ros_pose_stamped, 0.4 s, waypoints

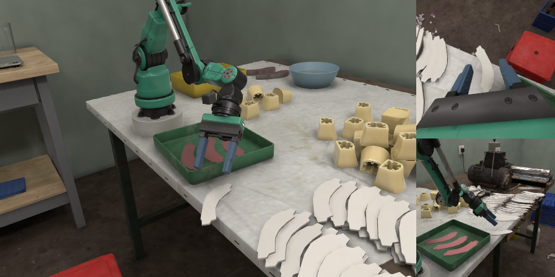R 224 -320 69, -15 -69 -71, -98 20 1, 46. Camera 345 -858 384, -21 88 -43, 98 20 -6
pose: {position: {x: 0.2237, y: -0.3197, z: 0.0689}, orientation: {x: 0.587, y: -0.713, z: 0.238, w: 0.300}}
gripper: {position: 0.0460}

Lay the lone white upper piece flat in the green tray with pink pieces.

pose: {position: {x: 0.2208, y: -0.3388, z: 0.0138}, orientation: {x: 0.583, y: -0.717, z: 0.242, w: 0.296}}
